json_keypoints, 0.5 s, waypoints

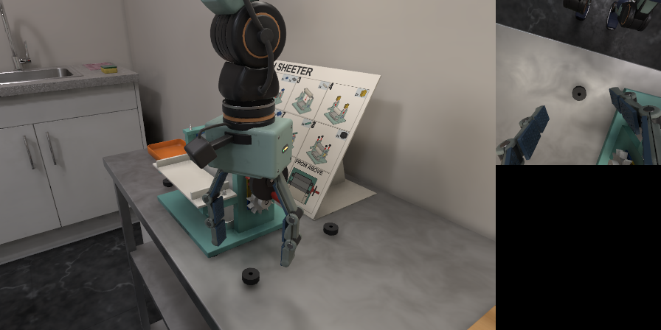R 405 -45 872, 1 0 -100, -51 86 0, 97. Base. Camera 186 -389 1171, 49 78 -40, 84 -54 -2
{"arm": {"points": [404.4, -45.3, 991.7, 435.5, -95.2, 871.8, 375.1, 5.3, 871.7]}, "base": [0.0, 0.0, 0.000]}

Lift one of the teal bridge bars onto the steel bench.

{"arm": {"points": [437.3, -16.1, 1102.9, 482.7, -53.9, 983.2, 393.9, 22.6, 982.7]}, "base": [0.0, 0.1, 0.000]}
